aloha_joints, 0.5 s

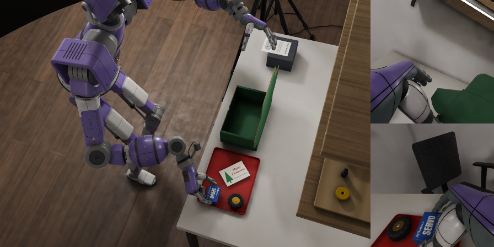R joints 32 38 -27 101 -18 -74 140, 544 -350 41, 74 5 -67, 6 -100 0, 38, tips 15 11 124, 15 83 125, 7 45 63, -10 42 56. L joints 39 49 -10 110 62 -45 62, 561 208 235, 29 -81 -50, -94 -34 0, 96, tips 15 12 123, 21 -106 124, 4 -106 125, -13 -107 122. Torso joints 459. Base. Camera 786 -908 1654, -24 44 -87, 94 34 -9
[0.674, 0.851, -0.168, 1.927, 1.089, -0.785, 1.090, 1.00, 0.015, 0.012, 0.123, 0.021, -0.106, 0.124, 0.004, -0.106, 0.125, -0.013, -0.107, 0.122, 0.551, 0.671, -0.474, 1.770, -0.312, -1.286, 2.444, 0.39, 0.015, 0.011, 0.124, 0.015, 0.083, 0.125, 0.007, 0.045, 0.063, -0.010, 0.042, 0.056, 0.459, 0.000, 0.000, 0.000]

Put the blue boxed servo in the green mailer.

[0.674, 0.852, -0.166, 1.929, 1.089, -0.787, 1.092, 1.00, 0.015, 0.012, 0.123, 0.021, -0.106, 0.124, 0.004, -0.106, 0.125, -0.013, -0.107, 0.122, 0.636, 0.719, -0.514, 1.959, -0.169, -1.345, 2.230, 0.23, 0.016, 0.023, 0.123, 0.016, 0.070, 0.124, 0.007, 0.045, 0.063, -0.010, 0.041, 0.056, 0.458, 0.000, 0.000, 0.000]
